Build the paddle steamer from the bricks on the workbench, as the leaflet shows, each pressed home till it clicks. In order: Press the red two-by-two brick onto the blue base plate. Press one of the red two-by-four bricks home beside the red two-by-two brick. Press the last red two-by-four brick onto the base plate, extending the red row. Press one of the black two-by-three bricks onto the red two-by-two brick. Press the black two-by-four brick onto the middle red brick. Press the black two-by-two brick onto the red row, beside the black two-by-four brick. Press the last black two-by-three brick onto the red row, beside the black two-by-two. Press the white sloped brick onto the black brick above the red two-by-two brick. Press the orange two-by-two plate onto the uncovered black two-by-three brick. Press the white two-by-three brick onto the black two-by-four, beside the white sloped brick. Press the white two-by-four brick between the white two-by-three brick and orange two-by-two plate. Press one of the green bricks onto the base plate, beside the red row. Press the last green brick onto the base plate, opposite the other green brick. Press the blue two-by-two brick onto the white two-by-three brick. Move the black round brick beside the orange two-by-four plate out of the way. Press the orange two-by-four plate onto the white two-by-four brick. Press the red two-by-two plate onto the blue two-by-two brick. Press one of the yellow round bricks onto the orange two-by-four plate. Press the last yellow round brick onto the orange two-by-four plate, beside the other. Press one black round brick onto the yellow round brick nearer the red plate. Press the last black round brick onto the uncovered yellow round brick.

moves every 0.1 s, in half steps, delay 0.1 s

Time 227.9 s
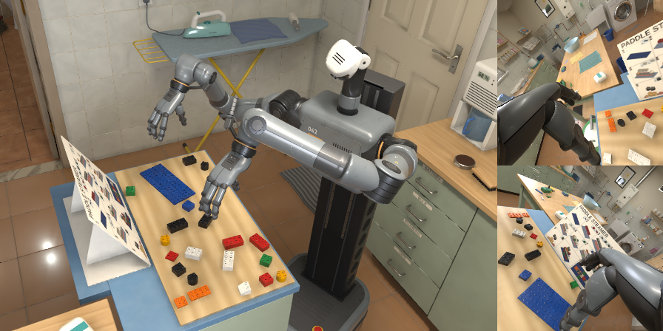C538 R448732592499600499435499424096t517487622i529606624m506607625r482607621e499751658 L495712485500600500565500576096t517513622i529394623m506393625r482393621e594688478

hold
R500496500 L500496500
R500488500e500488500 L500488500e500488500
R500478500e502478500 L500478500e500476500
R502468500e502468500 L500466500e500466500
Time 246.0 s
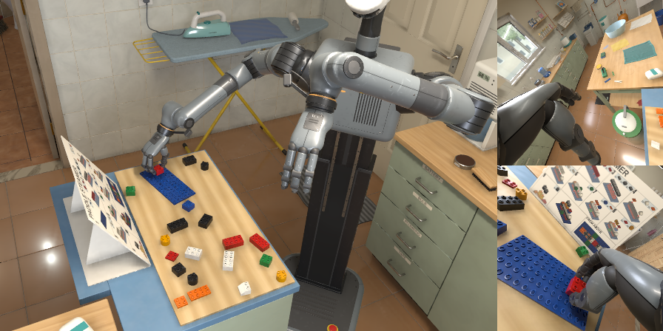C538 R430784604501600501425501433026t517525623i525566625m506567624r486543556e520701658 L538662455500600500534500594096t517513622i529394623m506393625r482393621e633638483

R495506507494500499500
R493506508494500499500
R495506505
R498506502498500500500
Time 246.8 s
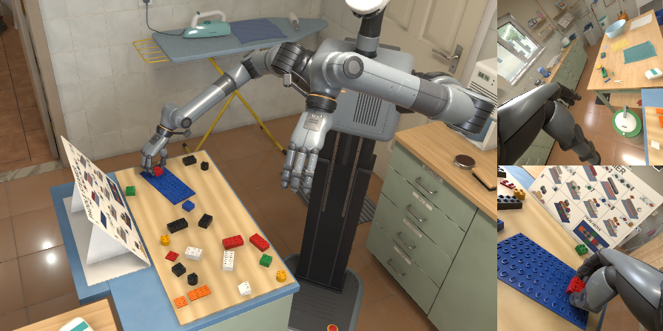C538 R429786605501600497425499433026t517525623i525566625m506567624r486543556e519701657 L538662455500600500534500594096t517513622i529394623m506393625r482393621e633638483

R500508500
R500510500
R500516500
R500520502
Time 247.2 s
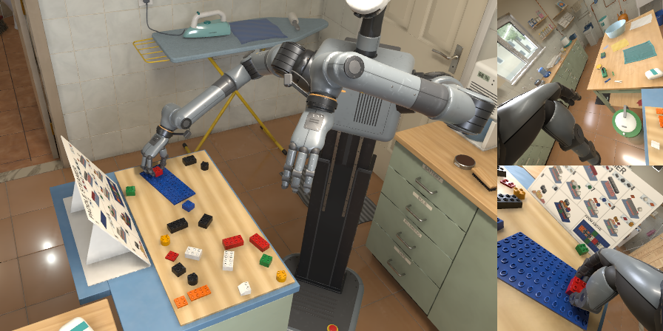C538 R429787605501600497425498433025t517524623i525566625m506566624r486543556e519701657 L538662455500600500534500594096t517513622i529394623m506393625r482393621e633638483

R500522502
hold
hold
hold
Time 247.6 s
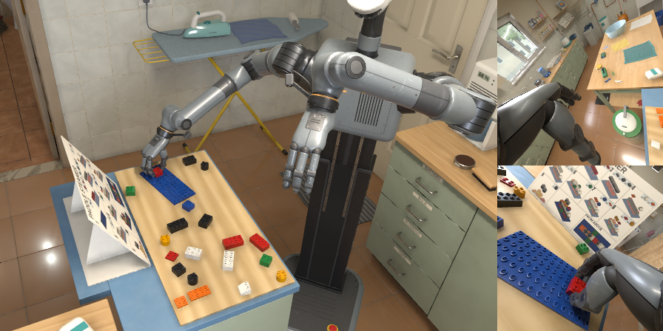C538 R429788605500600497425498433025t517524623i525566625m506566624r486543556e518702656 L539662455500600500534500594096t517513622i529394623m506393625r482393621e633638483

R500514502t503525493i499486496m500488496
R500510502t501509498i500495499m500496499
R500506502t500499500i500501500m500501500
R500502502t500499500
R502500502t500499500i500502500m500502500
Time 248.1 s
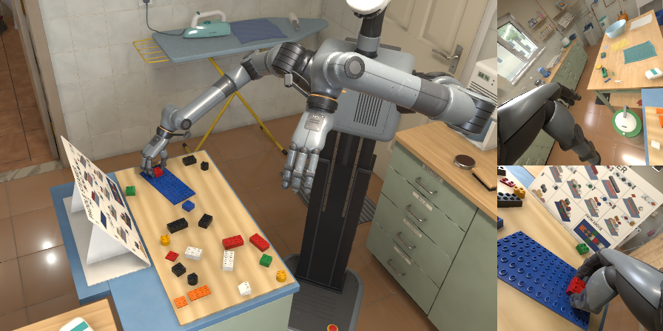C538 R429788605501600497425498433028t517523623i525566625m506567624r486543556e518702657 L538662455500600500534500594096t517513622i529394623m506393625r482393621e633638483

R502496502t500499500i500502500m500502500
R500488502t500496500i501507500m500506500r500499502
R500480500t500493500i501510499m500509500r500499505
R502470498t500496500i501507499m500507500r500497506
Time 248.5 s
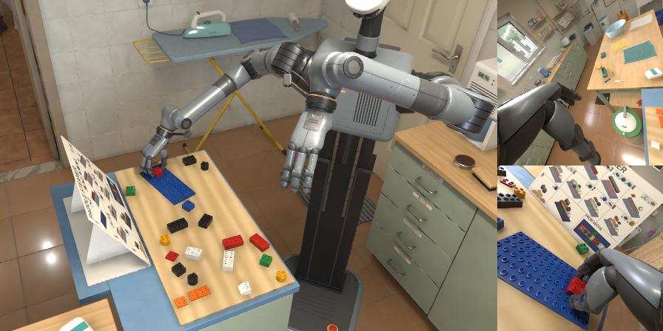C538 R429787605501600497425499433033t516521624i526570625m506570624r486543556e519701657 L538662455500600500534500594096t517513622i529394623m506393625r482393621e633638483

R505464495500498500500m500503500r500498507
R515472484500492500500r500499505
R530486469500486500500r500500504e513504503
R546494449500478500500e522520497
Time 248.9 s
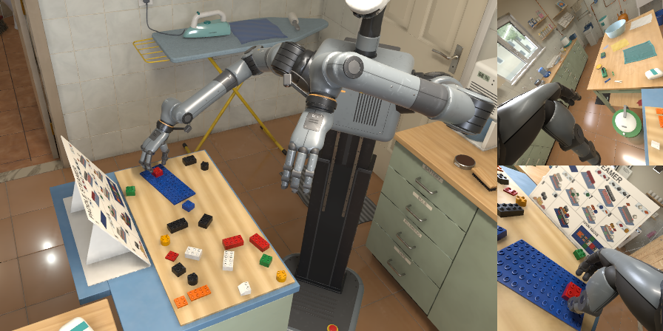C538 R430780604501600497427499432044t516516624i526577624m506577624r487540564e520698659 L538662455500600500534500594096t517513622i529394623m506393625r482393621e633638483

R559498434500472500500
R567498426500470500500
R571500425500468500500
R571500425500468500500
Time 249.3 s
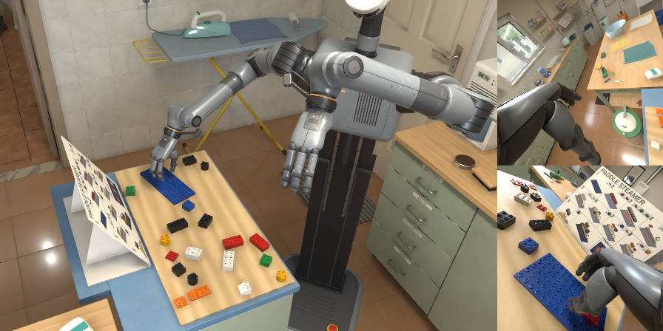C538 R442780591501600498441499419044t516516624i526577624m506577624r487540566e523700659 L538662455500600500534500594096t517513622i529394623m506393625r482393621e633638483

R571498425500468500500
R571498423500468500500
R571498423500466500500
R571500423500466500500
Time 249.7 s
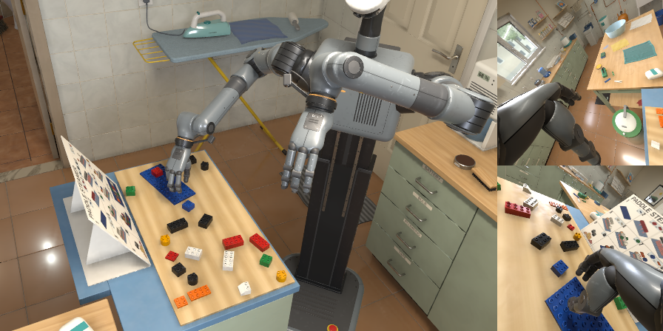C538 R458780574501600499462499407044t516516624i526577624m506577624r487540566e522701658 L538662455500600500534500594096t517513622i529394623m506393625r482393621e633638483

R571500423500468500500
R571498423500468500500
R571498425500468500500
R571498425500468500500
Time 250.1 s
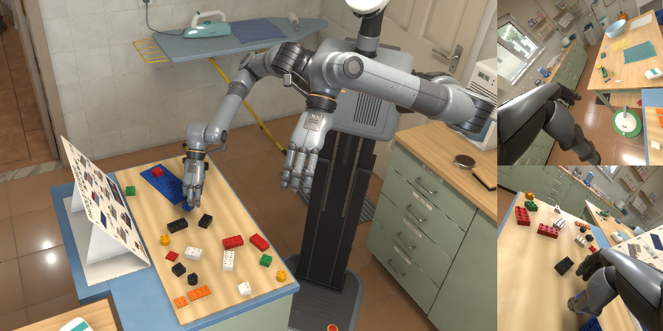C538 R473780557501600500486500401044t516516624i526577624m506577624r487540566e516703655 L538662455500600500534500594096t517513622i529394623m506393625r482393621e633638483

R571500425500468500500
R571498423498466500500
R571498423498466500500
R568498428500468500500e467534446
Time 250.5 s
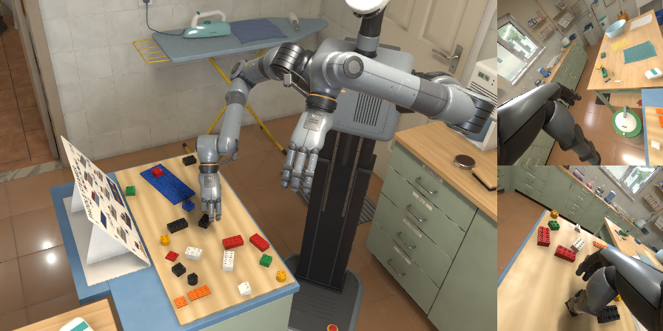C538 R488780541500600500511500401044t516516624i526577624m506577624r487540566e509709647 L538662455500600500534500594096t517513622i529394623m506393625r482393621e633638483

R565500432500472500500
R554500441500476498500
R545498453498480498500
R532500468498484500500
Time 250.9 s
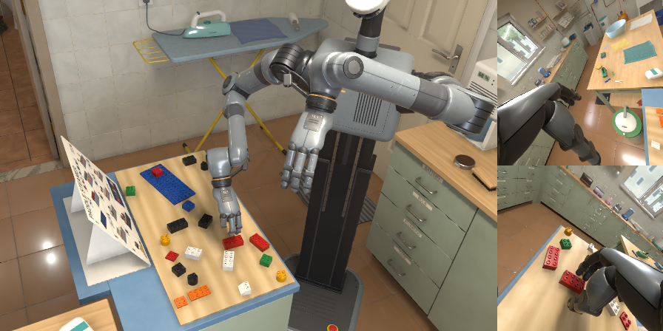C538 R502780526500600501532501405044t516516624i526577624m506577624r487540566e502715635 L538662455500600500534500594096t517513622i529394623m506393625r482393621e633638483

R520504479500490500500
R510508490
R503510497
R500506500
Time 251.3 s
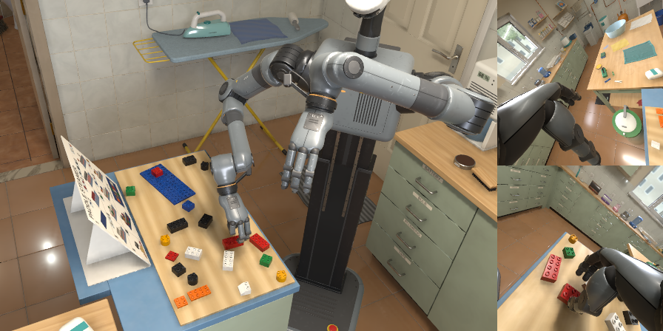C538 R507781521500600501539501408044t516516624i526577624m506577624r487540566e500718629 L538662455500600500534500594096t517513622i529394623m506393625r482393621e633638483

hold
hold
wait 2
R496510499
R490520500500502500500
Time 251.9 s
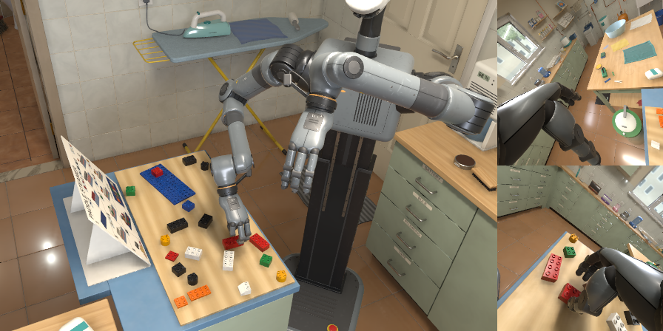C538 R507782521500600500539500408044t516516624i526577624m506577624r487540566e500718629 L538662455500600500534500594096t517513622i529394623m506393625r482393621e633638483

R485530499
R488534501500502500500
R494528499
R498518500
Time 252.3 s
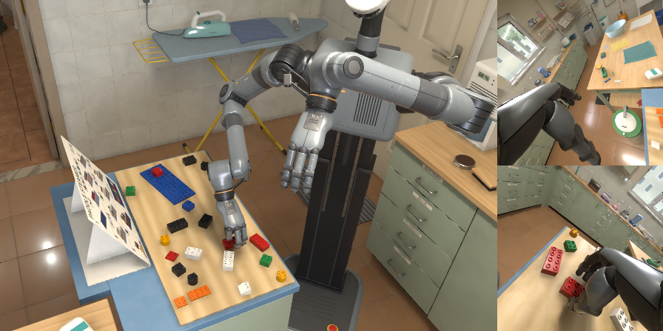C538 R504787521500600500538500408044t516516624i526577624m506577624r487540566e501719628 L538662455500600500534500594096t517513622i529394623m506393625r482393621e633638483

R500508500
hold
hold
hold
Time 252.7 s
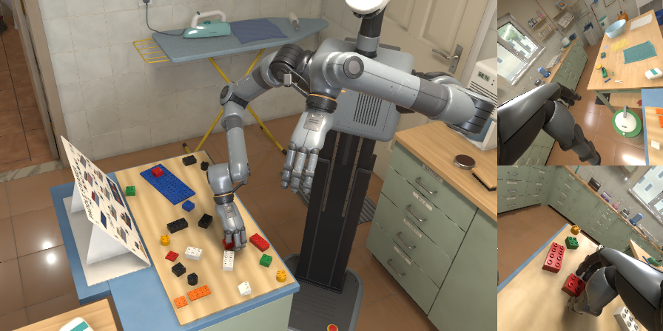C538 R504790521500600500538500407044t516516624i526577624m506577624r487540566e501720628 L538662455500600500534500594096t517513622i529394623m506393625r482393621e633638483

Rt500505500i500496500m500496500
hold
Rt500505500i500496500m500496500
Rt500504500i500496500m500496500
Rt500504500i500496500m500496500
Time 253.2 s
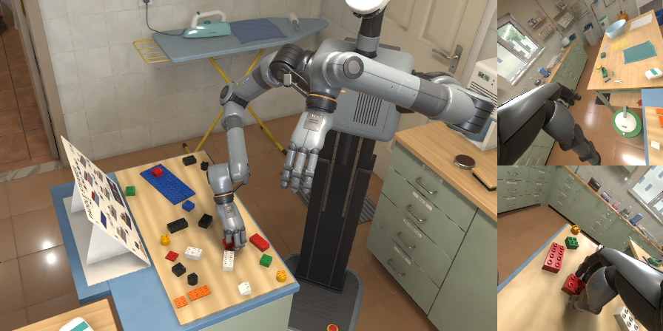C538 R504790521500600500538500407035t517521624i526573624m506572624r487540566e501720628 L538662455500600500534500594096t517513622i529394623m506393625r482393621e633638483

Rt500504500i500496500m500496500
Rt500504500i500496500m500496500
Rt500501500i500501500m500500501
Rt501512497i500496499m500495498r500500499
Rt502524493i499490498m500490496r500500497
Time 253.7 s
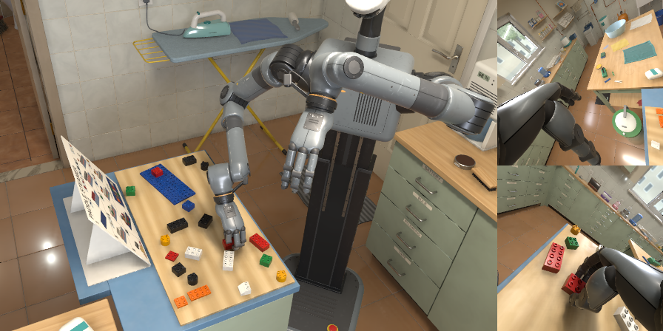C538 R504790521500600500538500407030t516524624i526570624m506569625r487540566e501720628 L538662455500600500534500594096t517513622i529394623m506393625r482393621e633638483

Rt503532489i499485496m500485494
Rt503530489i499485496m500485494r500500497
Rt504530488i499483495m500483493r500500497
Rt504530489
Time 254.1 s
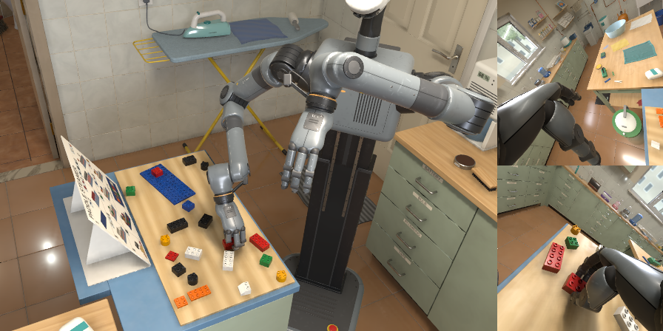C538 R504790521500600500538500407026t516527623i526569624m506569624r487540563e501720628 L538662455500600500534500594096t517513622i529394623m506393625r482393621e633638483

Rr500500497
hold
Rr500501497
R500494500
R500486500
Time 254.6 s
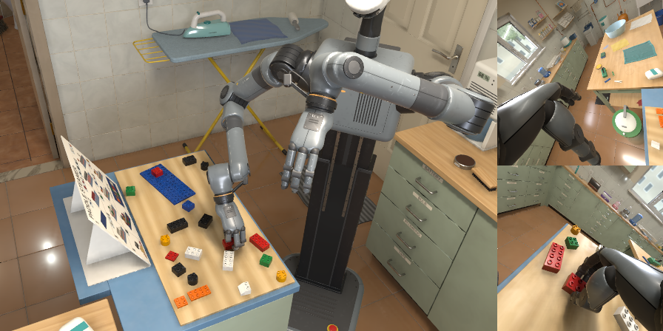C538 R504790521500600500538500407026t516527623i526569624m506568624r487540559e501720628 L538662455500600500534500594096t517513622i529394623m506393625r482393621e633638483

R495474505500504500500r500501499
R487460515500508500500
R474458530500514500500
R457468548500522500500r500501499e520474553
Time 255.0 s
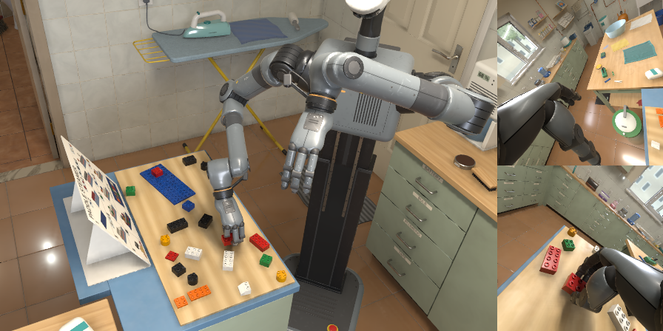C538 R503784522500600500535500406026t516527623i526569624m506568624r487542557e501718630 L538662455500600500534500594096t517513622i529394623m506393625r482393621e633638483

R442482564500530500500e532472562
R435494576500534500500e541472563
R431500579500536500500
R429502579500538500500
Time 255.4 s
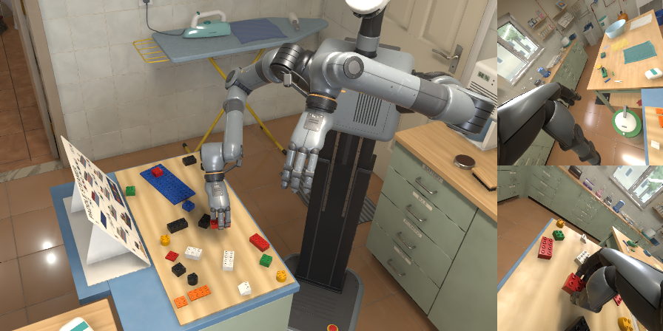C538 R491780535500600500516500401026t516527623i526569624m506568624r486543556e507712643 L538662455500600500534500594096t517513622i529394623m506393625r482393621e633638483

R429502579500538500500
R429502579500538500500
R429500579500538500500
R430502581500536500500
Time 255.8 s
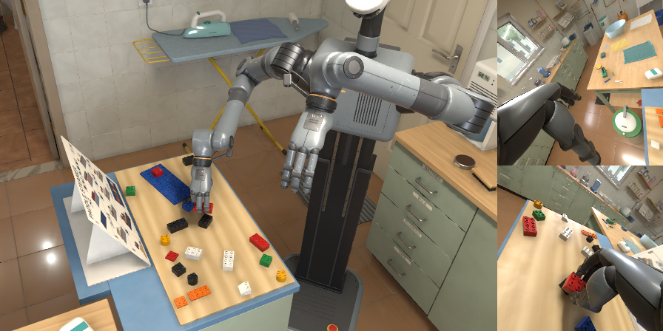C538 R476780552501600499487499401026t516527623i526569624m506568624r486543556e516706653 L538662455500600500534500594096t517513622i529394623m506393625r482393621e633638483

R429502579500536500500
R429502579500538500500
R429500579500538500500
R429500579500536502500
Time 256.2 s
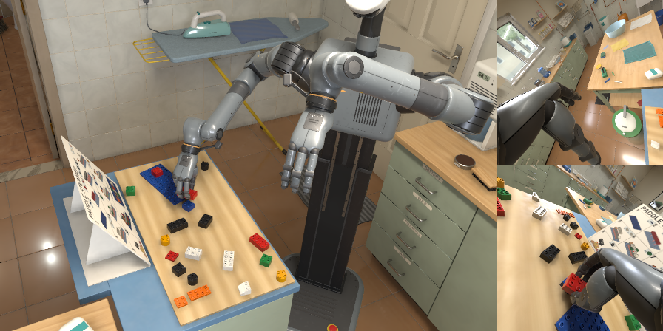C538 R463780567501600498464498407026t516527623i526569624m506568624r486543556e523703657 L538662455500600500534500594096t517513622i529394623m506393625r482393621e633638483

R433502576502536502500e525510501
R438502571500534500500e520514498
R446502561500530500500
R458502550500524502500
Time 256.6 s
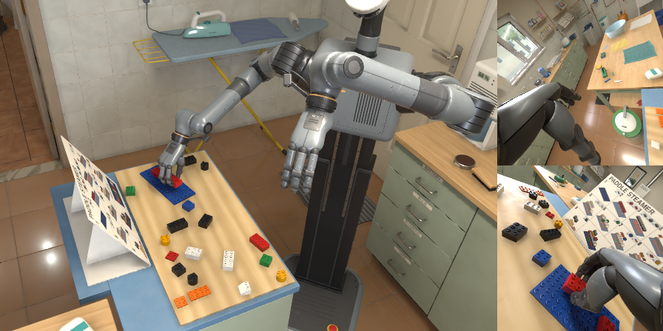C538 R446780586500600497438498422026t516527623i526569624m506568624r486543556e528704658 L538662455500600500534500594096t517513622i529394623m506393625r482393621e633638483

R470508533500516502500
R482520520500508500500
R490524510502504500500t505530489
R497518503
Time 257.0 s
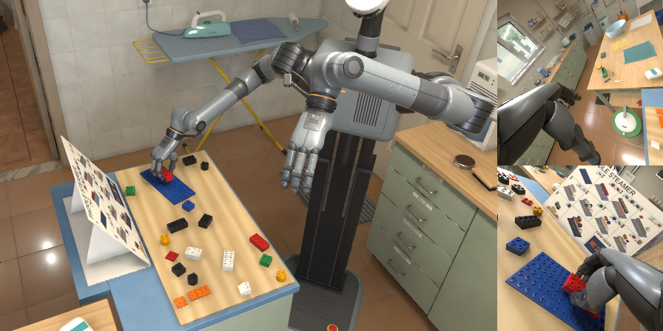C538 R439782594500600497428498431026t516527623i526569624m506568624r486543556e528706657 L538662455500600500534500594096t517513622i529394623m506393625r482393621e633638483

R500512500
hold
hold
hold
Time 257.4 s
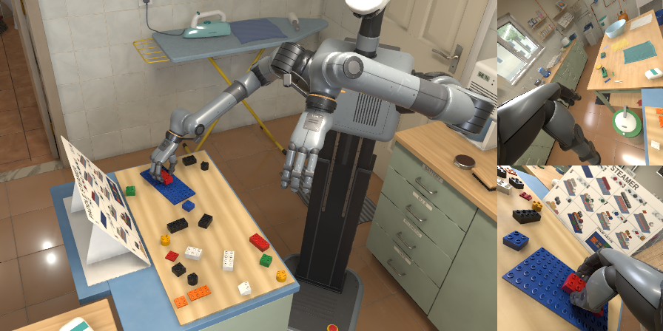C538 R439785595500600498428498431026t517527623i526569624m506568624r486543556e528707656 L538662455500600500534500594096t517513622i529394623m506393625r482393621e633638483

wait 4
R500502502498500500500
R499504504
R499504506498498502500
R499502504
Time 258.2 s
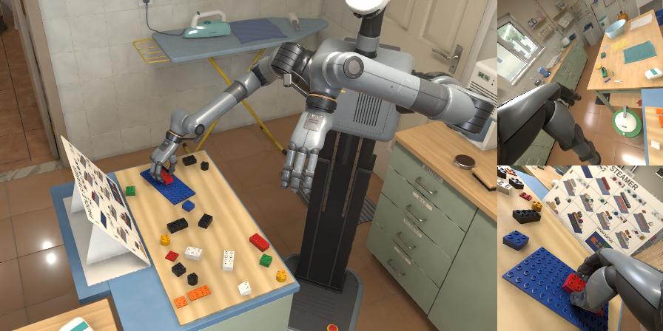C538 R439785595500600497428498431026t517527623i526569624m506568624r486543556e528707656 L538662455500600500534500594096t517513622i529394623m506393625r482393621e633638483

R498504502
R500504500
R500504498
R498504498
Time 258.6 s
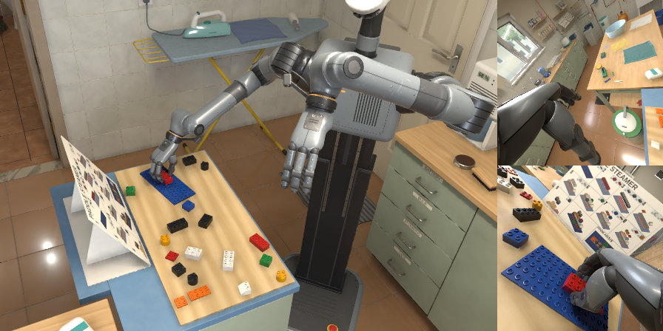C538 R438786596499600497428497430026t517527623i526569624m506568624r486543556e528707656 L538662455500600500534500594096t517513622i529394623m506393625r482393621e633638483

R498506500
R500508502
R502514502
R502518502
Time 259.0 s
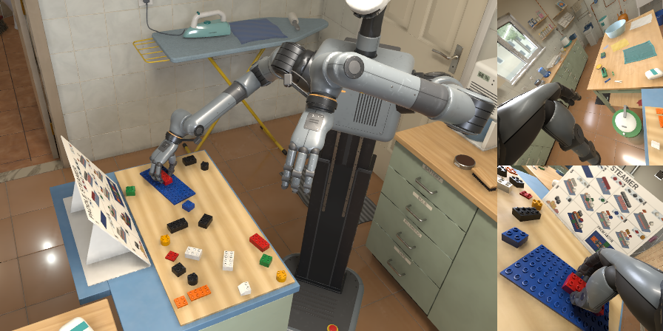C538 R438787596498600497428496430026t517527623i526569624m506568624r486543556e527708656 L538662455500600500534500594096t517513622i529394623m506393625r482393621e633638483

R502522502
R500528502
R500534502t503531488i499484495m500485494
R500538502
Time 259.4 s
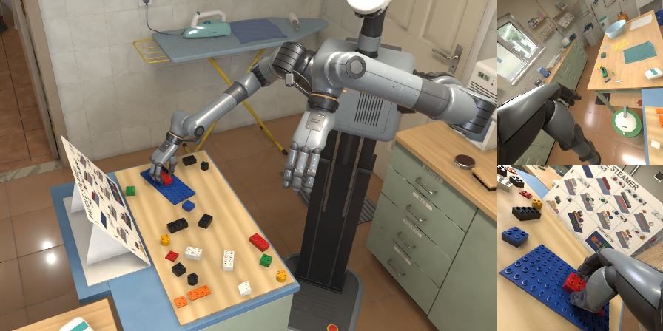C538 R438787595498600497428496430025t517526623i525568624m506568624r486543556e527708655 L539662455500600500534500594096t517513622i529394623m506393625r482393621e633638483

hold
hold
R501524504
R503514503
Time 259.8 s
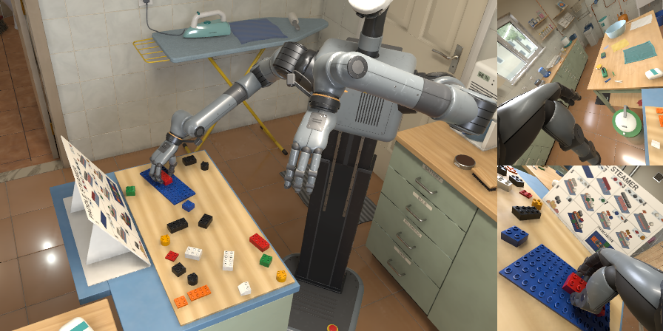C538 R438787595497600496428495430025t516526623i525567624m506567623r486543556e527709655 L540662455499600500534500594096t517513622i529394623m506393625r482393621e633638483

R501510504
R503504503
hold
hold
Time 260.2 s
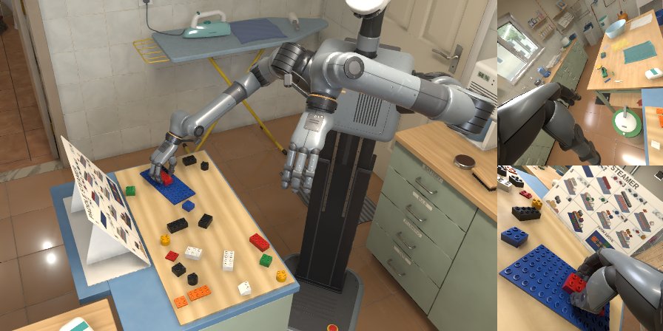C538 R438787595498600497428496430026t516526623i525568624m506567623r486543556e527708656 L538663455500600500534500594096t517513622i529394623m506393625r482393621e633638483

hold
L498500500
hold
hold
R501504504
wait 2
R500498502
R501494504
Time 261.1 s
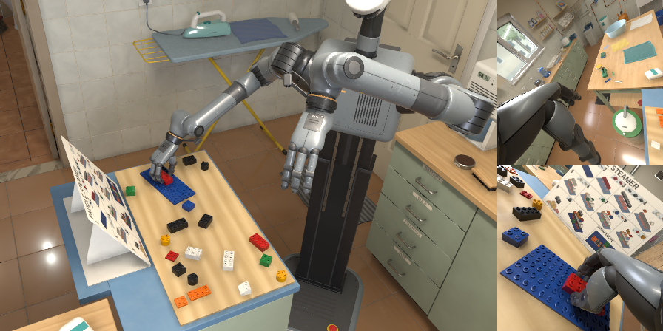C538 R438787595498600497428496430026t516526623i525568624m506568624r486543556e527708656 L538662455500600500534500594096t517513622i529394623m506393625r482393621e633638483

R500492502 L500500502
R502496502498502502500
R504500499
R502504500
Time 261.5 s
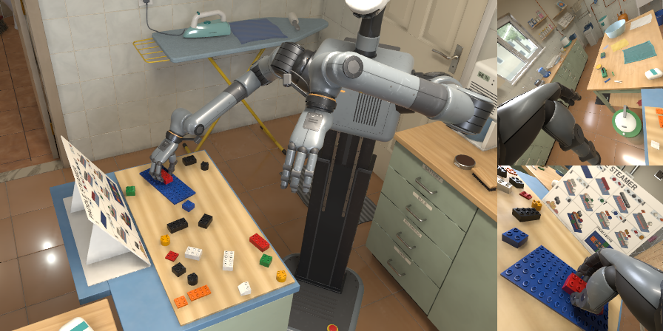C538 R438786596498600496428496431026t516526623i525568624m506568624r486543556e528707656 L538662456500600500534500594096t517513622i529394623m506393625r482393621e633638483

R500504498
R498506500
R498506500
R500508500
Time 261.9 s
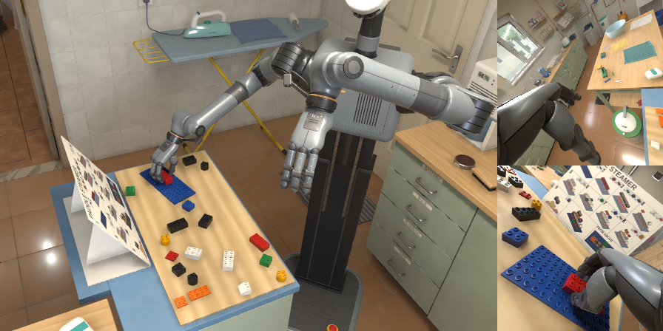C538 R438787596498600496428496431026t516526623i525568624m506568624r486543556e529708656 L538662455500600500534500594096t517513622i529394623m506393625r482393621e633638483

R502514500
R502518500
R502524500
R500530500t506532488i499486496
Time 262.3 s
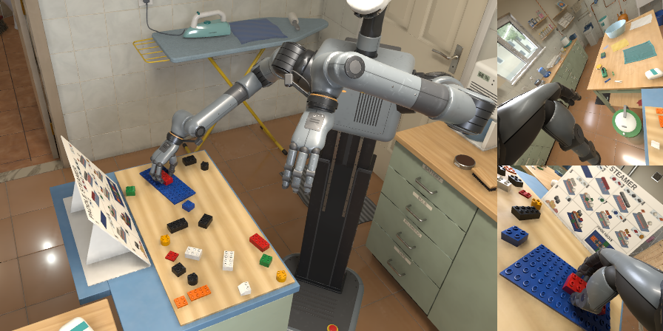C538 R438787596497600496428495431026t516526623i525568624m506567624r486543556e528708656 L539662456500600500534500594096t517513622i529394623m506393625r482393621e633638483

R500536502t505532488
R500542502
hold
R500542502
